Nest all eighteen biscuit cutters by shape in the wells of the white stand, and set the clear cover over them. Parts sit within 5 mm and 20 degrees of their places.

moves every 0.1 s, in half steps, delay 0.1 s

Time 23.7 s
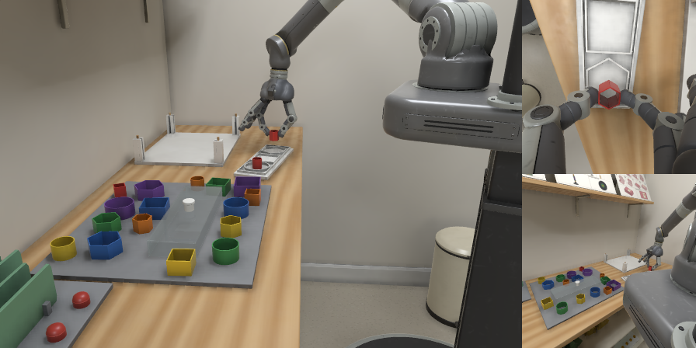C519 R509593622492599493406495534026t500474676i530608669m500524678r470608669e573466571

R500514500
R500518500
R498518499
R501522498
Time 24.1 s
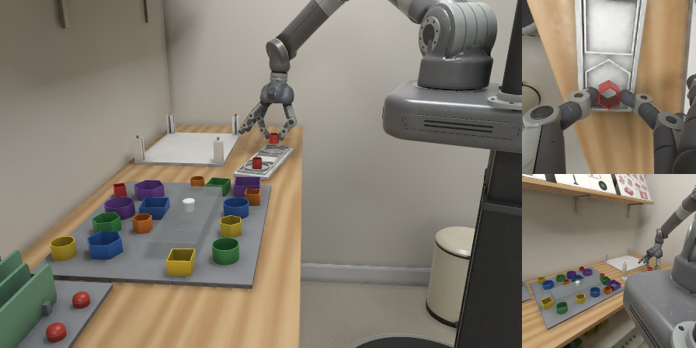C519 R509597622492599491406495534026t500474676i530608669m500524678r470608669e572469573

R500526500
R499526502e501522510
R500522500
R501516498
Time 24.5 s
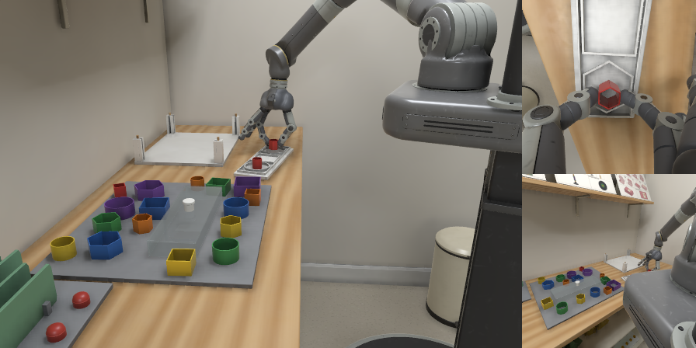C519 R509602622492599491406495534026t500474676i530608669m500524678r470608669e572473574

R500510500
R500506500
hold
hold
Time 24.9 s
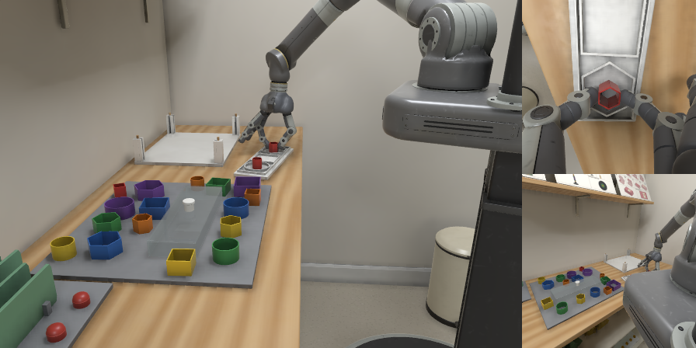C519 R509604622492599491406495534026t500474676i530608669m500524678r470608669e572474575

hold
Rt500503499m500495499
Rt500501500m500498500
Rt500499500m500501500
Rt500498500m500502500
Rt500496500m500503500
Rt500495500m500504500
Rt500495500i500508495m500505500r500508495
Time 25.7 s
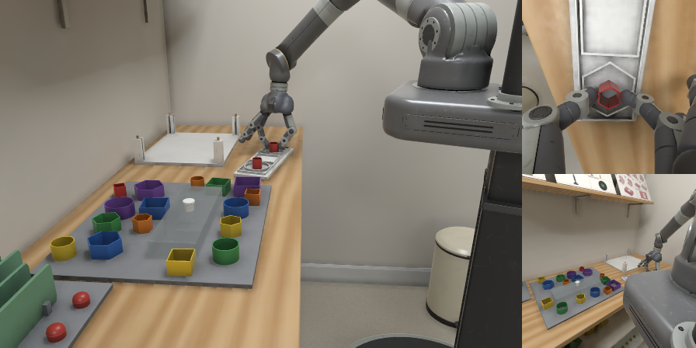C519 R509604622492599491406495534033t500471676i530608669m500527678r470608669e572474575

Ri500512491r500512491
Ri500512491r500512491
Ri500505495r500505495
R500498500i500507494r500507494
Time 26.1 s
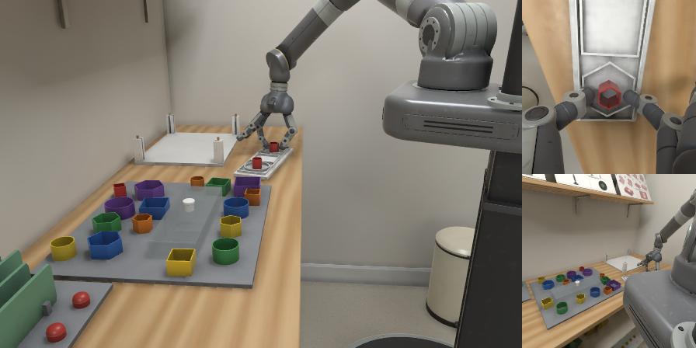C519 R509604622492599491406495534040t500468676i530619662m500531678r470619662e572474575

R500482500i500505496r500505496
R500462500i500503497r500503497
R498438499497506501500i500504496r500504496
R498422496494512501500
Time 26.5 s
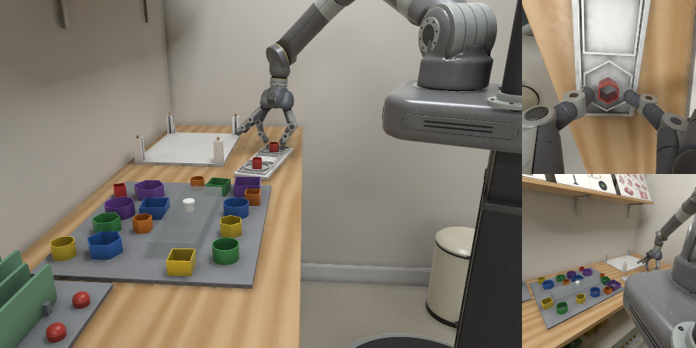C519 R509596622491599491407495535040t500468676i530622660m500531678r470622660e573469573

R488410490493516503500
R475412477493518503500
R451442457492520502500
R430478439491520504500
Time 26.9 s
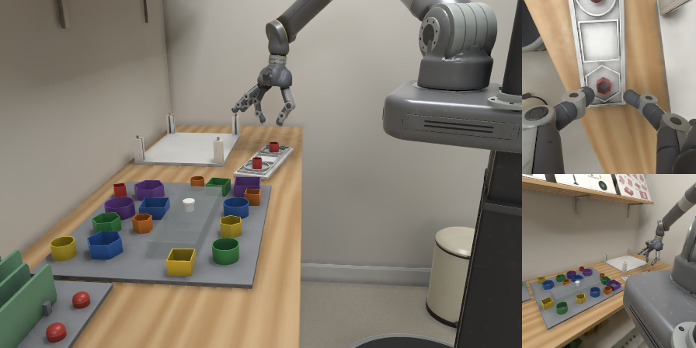C519 R503579617487598488413495548040t500468676i530624657m500531678r470624657e573459567

R420498432492518505500e473494487
R421500431493518503500e470496488
R421498431494520506500
R419500430494518506500
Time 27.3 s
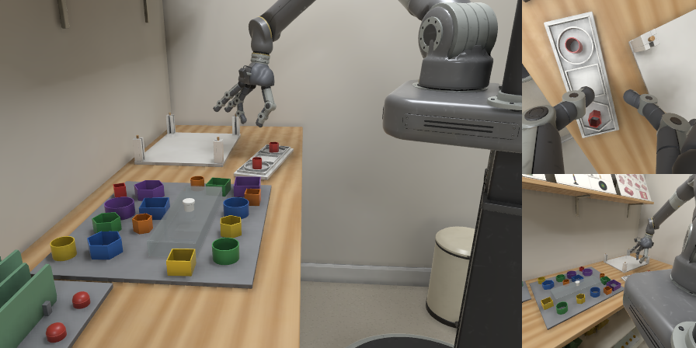C519 R486578601482597485421495561040t500468676i530624657m500531678r470624657e566458564

R421502431494518506500
R421500431494520506500
R424500430496520507500
R422500429496518507500
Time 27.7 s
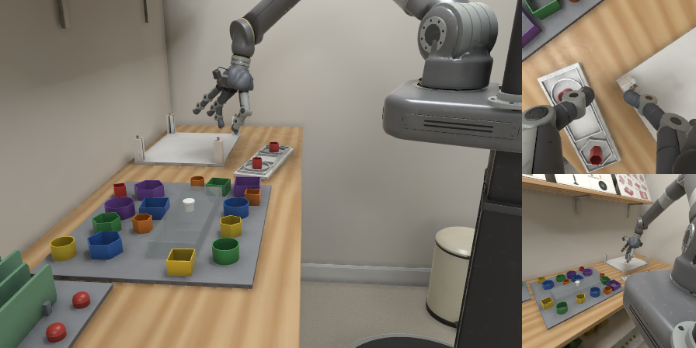C519 R470579588478596484430496571040t500468676i530624657m500531678r470624657e559457561

R421498431495518508500
R421498431495518508500
R422500429496518507500
R421500431496520507500
